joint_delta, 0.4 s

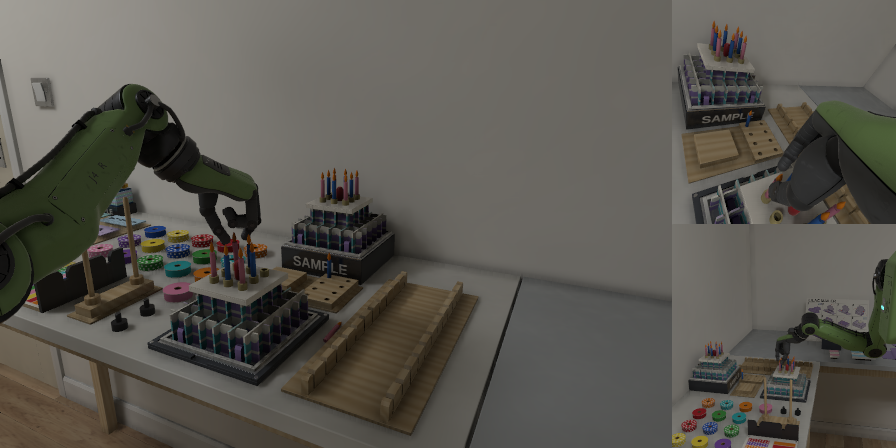R joints -4 30 124 -86 65, 459 -327 146, 22 8 -97, 64 -76 8, 6, tips 15 31 124, 15 62 125, 6 43 74, -10 40 66. Torso joints 834. Base. Camera -100 -729 367, 88 37 -29, 39 -92 0

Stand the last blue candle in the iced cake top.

R595492417496481499t500500500i500500500m500500499r500500500 B500500500
